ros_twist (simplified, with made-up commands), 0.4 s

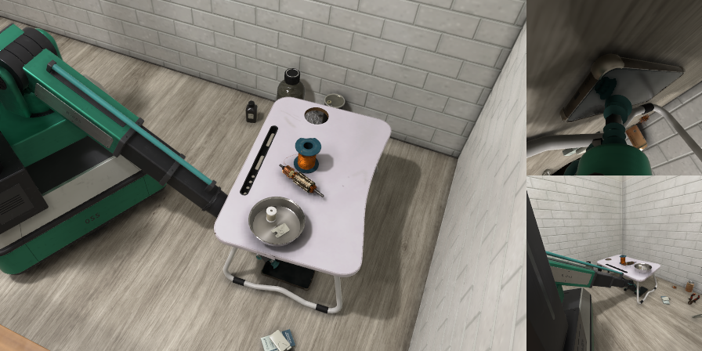R 354 -678 14, 19 -63 -76, 93 -14 35, 40. Camera -116 -1179 1311, 40 48 -78, 77 -64 0

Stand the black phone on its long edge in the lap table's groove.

twist: {linear: {x: -0.037, y: 0.127, z: -0.003}, angular: {x: 0.46, y: -0.17, z: 0.11}}
gripper: {position: 0.040}
